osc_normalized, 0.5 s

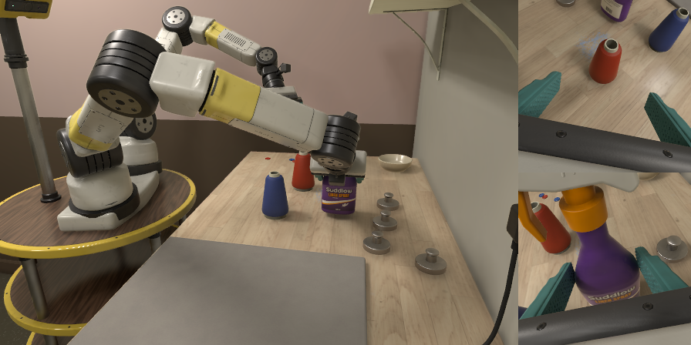R 681 -194 101, 23 80 -55, 96 -27 0, 79. L 584 89 154, 21 -65 -73, -95 -32 1, 110. Camera 487 -1012 417, 0 94 -34, 100 -1 -4

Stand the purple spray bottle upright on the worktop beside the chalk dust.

[0.006, 0.005, -0.028, 0.027, -0.011, -0.003, -0.25, 0.000, 0.000, 0.000, 0.000, 0.000, 0.000, -1.00]
